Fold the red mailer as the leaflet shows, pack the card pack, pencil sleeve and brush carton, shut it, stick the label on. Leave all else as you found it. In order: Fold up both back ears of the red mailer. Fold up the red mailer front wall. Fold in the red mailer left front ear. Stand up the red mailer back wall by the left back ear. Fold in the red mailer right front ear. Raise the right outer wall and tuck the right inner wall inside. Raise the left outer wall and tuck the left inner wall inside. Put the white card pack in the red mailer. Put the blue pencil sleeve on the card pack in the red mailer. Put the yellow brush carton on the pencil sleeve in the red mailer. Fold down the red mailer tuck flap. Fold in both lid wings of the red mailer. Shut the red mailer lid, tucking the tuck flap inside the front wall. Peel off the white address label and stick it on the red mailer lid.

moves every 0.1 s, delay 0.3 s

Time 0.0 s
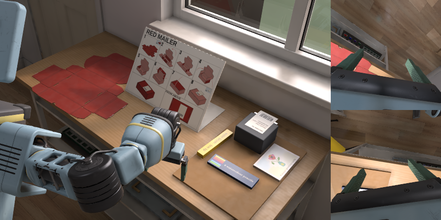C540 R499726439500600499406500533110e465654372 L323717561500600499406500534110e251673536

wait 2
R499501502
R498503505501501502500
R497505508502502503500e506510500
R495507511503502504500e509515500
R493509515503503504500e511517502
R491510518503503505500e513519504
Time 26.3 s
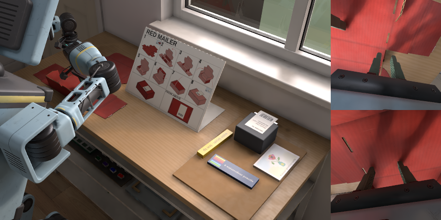C540 R413754588513598517422499563060e448687516 L395743624497600496424500565024e329688589

hold
hold
hold
hold
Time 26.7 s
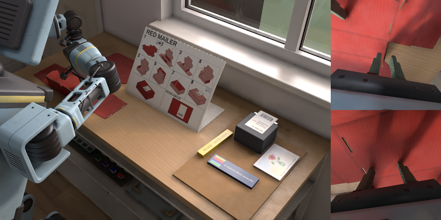C540 R413754588513598517422499563060e448687516 L397743627497600497424500565024e333688588

L501502503
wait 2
L500502502
hold
L500502502499500501495
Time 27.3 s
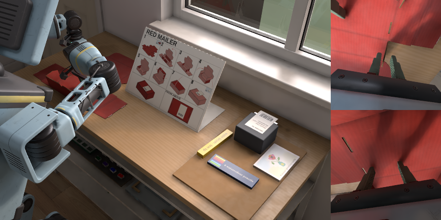C540 R413754588513598517422499563060e448687516 L397743627497600497424500565024e333688587

hold
L501502501500500500495
hold
L500501502500500500496
hold
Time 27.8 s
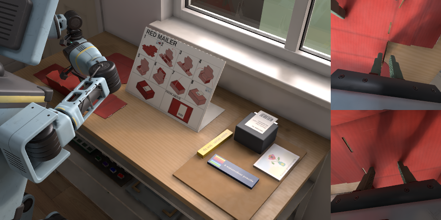C540 R413754588513598517422499563060e448687516 L397743627497600497424500565019e334688587

L501501502499500500497
hold
L501502501500500500497
hold
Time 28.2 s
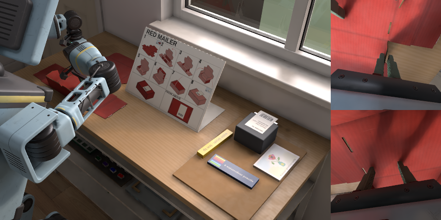C540 R413754588513598517422499563060e448687516 L397743627497600497424500565010e333688587

hold
L499501501500500500500
L497499500501500499500
L495497497503500498505
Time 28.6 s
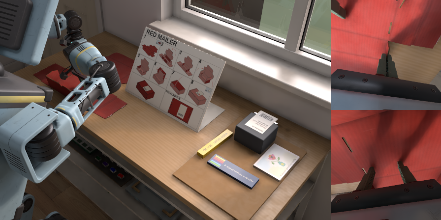C540 R413754588513598517422499563060e448687516 L397743627497600497424500565002e334688587

L491495493503500498500
L488495488503500497500
L487496485503500497500
L486498483504501497500e467495505
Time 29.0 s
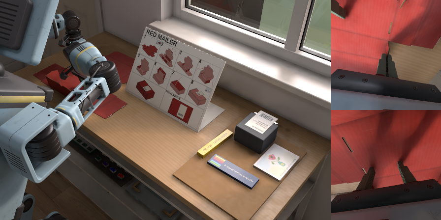C540 R413754588513598517422499562060e448687516 L396742627500600500424500565002e329688589

L485502481504501497500
L484507480504502497500
L484513480503502497500
L486518482503502497505
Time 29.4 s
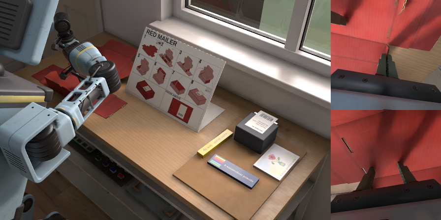C540 R412754588512598517421499561060e448687516 L391740622506599509423499564003e315686592

L487523484503502498500
L490525487502502499500
L493525491501502500500
L497525495
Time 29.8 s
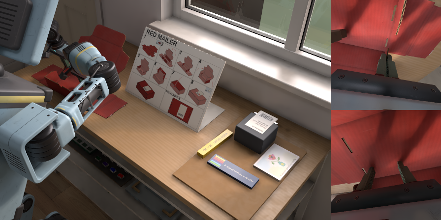C540 R412754588512598517421499561060e448687516 L385742615515597518423500563003e301687592

L499527498499501502500e501507500
L501527501
L502526503
L502523503
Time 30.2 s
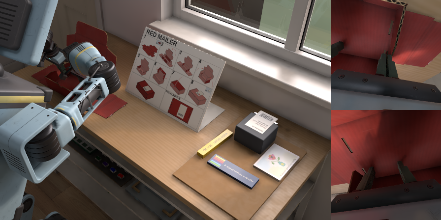C540 R412754588512598518421499561060e448687516 L382748610518596521423501564003e295690592

L502520503
hold
hold
R502504497499501502497
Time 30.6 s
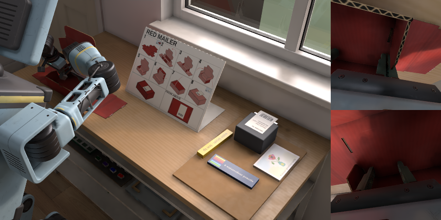C540 R412754588513598518422499562059e448687516 L381753610518596521423500564003e295692592

R500491493499501504482
R496474482500501505500 L502520503
R491461470502500506481e527475482
R488460460503500506500e530472477
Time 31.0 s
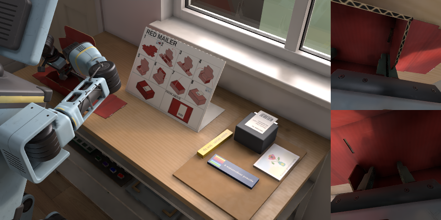C540 R412754587512598517422498563049e449687516 L382753610518596521423500564003e295692592

R486465456502500506482e529478476
R483476453501500505500e522483479
R481486451501500503491e516486483
R482495456
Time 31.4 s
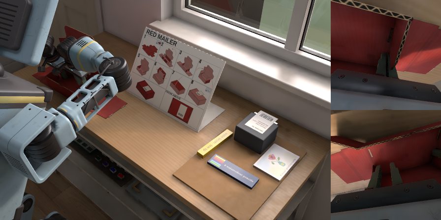C540 R408738572504598521423490563016e459679509 L382753610518596521424500564003e295692592

R485503465499500501500
R491518481
R498532495
R501538502
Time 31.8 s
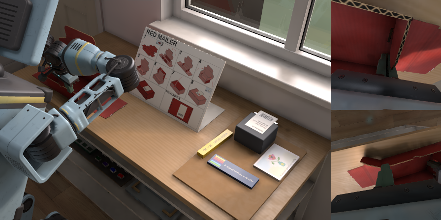C540 R401732552501597523423486563000e467673502 L382753610518596521424500564003e295692592

R503535502e501515502
R513522496
R525508492
R532501497
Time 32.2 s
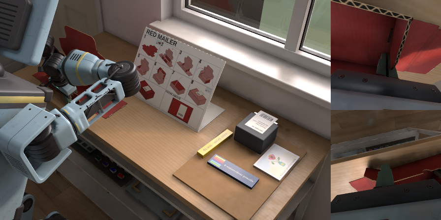C540 R399746549500598522423486563000e467680502 L382753610518596521424500564003e295692592

R533500506500499501500
R534500512500499503500
R534500515499500504500
R524500522498500505500
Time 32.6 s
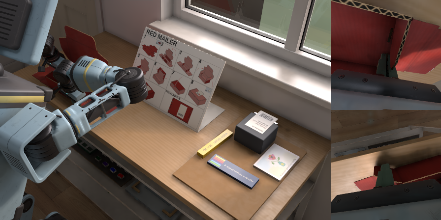C540 R409748546500597522423485563000e473681496 L382753610518596521424500564003e295692592

R513500529497499506500e498502503
R502499533496499506500
R495499534497499506500
R489500534498500504500
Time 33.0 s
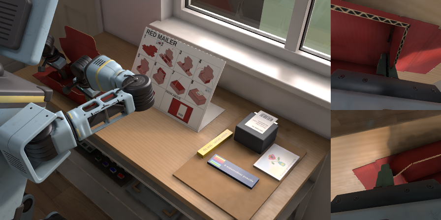C540 R421747555492598520424481562000e479683490 L382753610518596521423500564003e296692592

R486501533498500502500
R479501524
R473503512
R470503501e487498512
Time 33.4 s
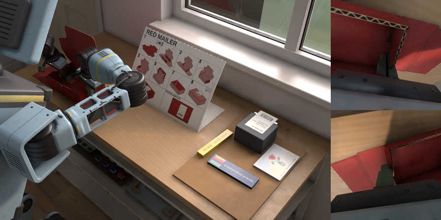C540 R417746567486598516425479562000e473685497 L382753610518596521423500564003e296692592

R470503495e489497510
R481503496e494497505
R495502501
R512501505
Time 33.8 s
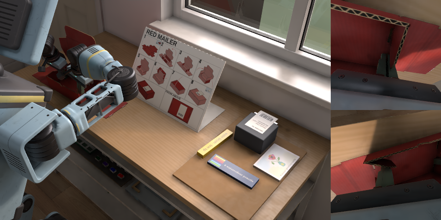C540 R406747570486598516425479562000e465685505 L382753610518596521423500564003e296692592

R524501506
R537500499
R546500490
R550501482499500499500e529498469
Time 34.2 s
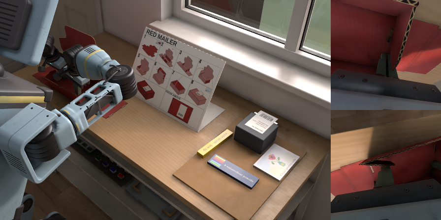C540 R405747570486598516425479562000e464685506 L382753610518596521423500564003e296692592

R548501476499500498500e528495466
R546500471498500497500e527494463
R544500468497500496500e523494464
R538499466496500495500
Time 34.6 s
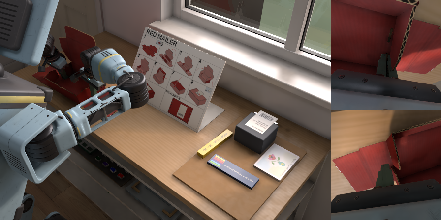C540 R424746564487598516424480562000e475685496 L382753610518596521423500564003e295692592

R533498466496500495500
R524500473496501497500
R516500483497501498500
R508501493
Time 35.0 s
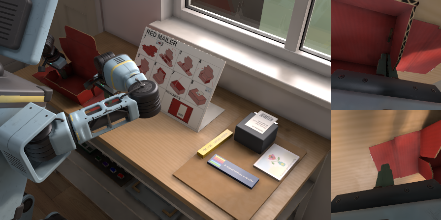C540 R441745549493599513423487563000e485683480 L382753610518596521423500564002e296692592

hold
hold
hold
hold
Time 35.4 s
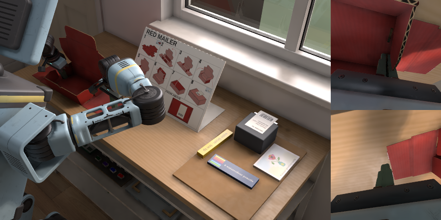C540 R447745542496599510424491564000e489682472 L382753610518596521423500564002e296692592

hold
R501502504
R501503505
hold
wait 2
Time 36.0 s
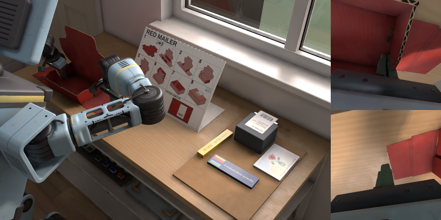C540 R447745543496599510423491564000e489682472 L382753610518596521423500564002e296692592

R504508505499499499500
R506515509498499497500
R508523512496499496500
R510527514495499495500e492507519
R509524512496499496500e493504515
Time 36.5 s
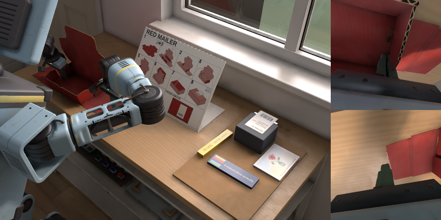C540 R447746543497599509423492563000e488683473 L382753610518596521423500564002e296692592

R506516510498499497500
R499509511499500498500
R494508514
R494503514
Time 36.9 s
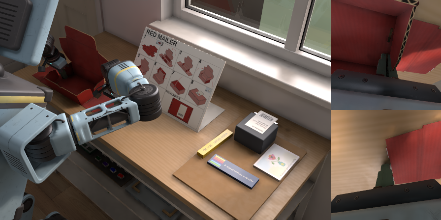C540 R450755548503600504422500562000e485685480 L382753610518596521423500564002e296692592

R497498509
R501503505
R503509501
R499509504
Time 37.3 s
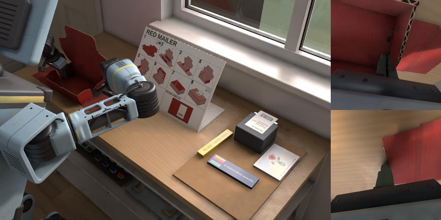C540 R450755549505600501422504562000e483685483 L382753610518596521423500564002e296692592

R495508507
R494502508501500502500
R493495508502500503500
R492484508504499504500
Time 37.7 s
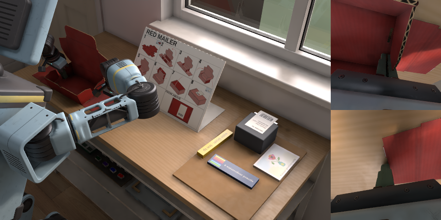C540 R450755550505600503422502562000e484686482 L382753610518596521423500564003e296692592

R490474509505499505500e502488495
R488470511505499505500e500487498
R486471513504500505500e498487501
R483473515502500504500
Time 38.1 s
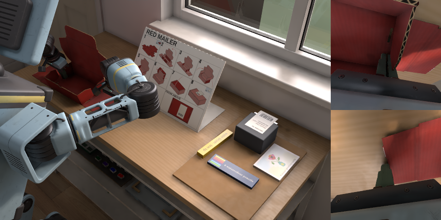C540 R450752550504600503422501562000e484685482 L382753611518596521423500564003e295692592

R482478516
R483488516500500500500
R488499512498500498510
R496509506496500495500
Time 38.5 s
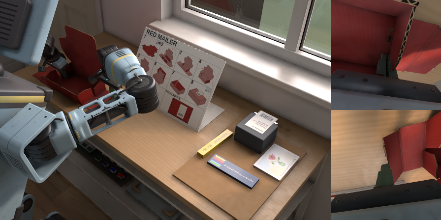C540 R445740554498600508422494562000e483679483 L382753611518596521423500564003e296692592

R502515502495500494524
R505516499495500495500
R506513498496500496526
R504503499
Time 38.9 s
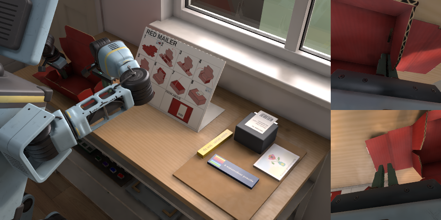C540 R440738558502600505422499562010e478677490 L382753611518596521423500564003e296692592

R500492502500500500516
R493486508502500502500
R486485514504500505500e495492504
R479489520506500508500
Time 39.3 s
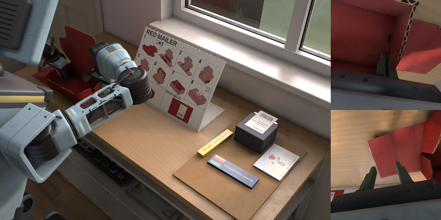C540 R441742557508600500422507562050e477678492 L382753611518596521423500564003e296692592

R475495524509500511500
R473505525511499514500
R475509524512499516500
R480510520511499514500
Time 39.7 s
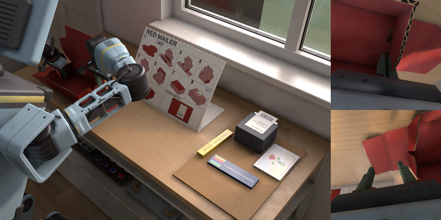C540 R434735563500600507422495562060e475677494 L382753611518596521423500564002e296692592

R485507515509500511500
R487506513507500509500e503510497
R488506512507500509494
R490505511509499512500
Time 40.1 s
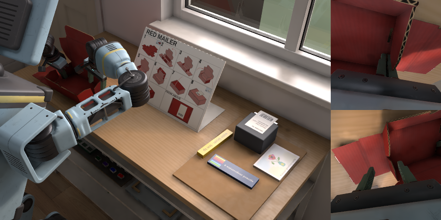C540 R425737570481596521424472559060e476684494 L382753611518596521423500564002e296692592

R493505509509499512492
R497506506503500504500
R499507504495501494497
R499508503491500489500
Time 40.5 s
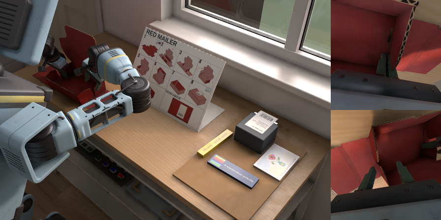C540 R419739575467589532430454554054e478689492 L382753611518596521423500564002e296692592

R500509502490500488495
R502510502491501489500
R502512502491501489495e483488517
R502514501489500486500
